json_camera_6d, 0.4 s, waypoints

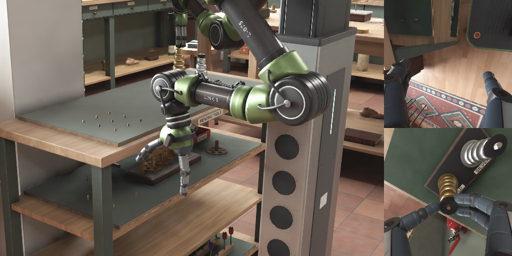R -49 -321 2298, -3 95 30, 12 31 -94, 23, tips 0 -21 129, 12 19 130, -12 19 130. L -74 115 1483, -34 80 50, 73 56 -39, 126, tips 0 75 145, 12 -74 147, -12 -74 147. Base. Camera 565, 3 -95 -31
{"right": {"position": [-0.049, -0.321, 2.298], "rotation": [0.992, -0.014, 0.125, 0.123, 0.305, -0.944], "gripper": 0.023, "thumb": [0.000, -0.021, 0.129], "index": [0.012, 0.019, 0.130], "middle": [-0.012, 0.019, 0.130]}, "left": {"position": [-0.074, 0.115, 1.483], "rotation": [0.593, -0.234, 0.771, 0.732, 0.556, -0.394], "gripper": 0.126, "thumb": [0.000, 0.075, 0.145], "index": [0.012, -0.074, 0.147], "middle": [-0.012, -0.074, 0.147]}, "base": [0.000, 0.000, 0.000]}

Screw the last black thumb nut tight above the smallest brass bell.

{"right": {"position": [-0.049, -0.321, 2.298], "rotation": [0.728, 0.229, -0.646, -0.685, 0.206, -0.699], "gripper": 0.004, "thumb": [0.000, -0.013, 0.125], "index": [0.012, 0.013, 0.128], "middle": [-0.012, 0.012, 0.127]}, "left": {"position": [-0.075, 0.115, 1.483], "rotation": [0.593, -0.234, 0.771, 0.731, 0.559, -0.393], "gripper": 0.126, "thumb": [0.000, 0.075, 0.145], "index": [0.012, -0.074, 0.147], "middle": [-0.012, -0.074, 0.147]}, "base": [0.000, 0.001, 0.000]}
